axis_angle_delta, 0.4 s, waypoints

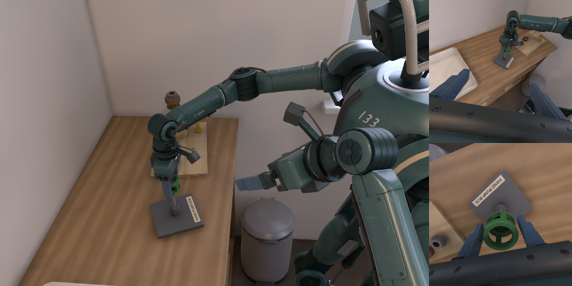R 565 -123 135, 0 -1 -100, 19 98 -1, 61. L 336 178 449, 54 -56 -63, -76 -64 -9, 110. Base. Camera 417 690 905, 2 -79 -61, -100 1 -4

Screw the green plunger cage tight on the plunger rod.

right position: 0.0 0.1 0.0; rotation: 0.01 0.02 1.00 29.6; gripper: 4.2
left position: 0.0 0.0 0.0
base: 0.0 0.0 0.0
